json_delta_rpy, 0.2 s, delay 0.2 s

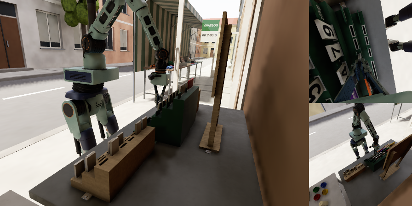R 453 22 127, 0 0 -100, -100 5 0, 6. Base. Camera 763 -888 422, -33 90 -29, 93 36 4

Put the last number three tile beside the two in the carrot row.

{"arm": {"grip": 0.17}}
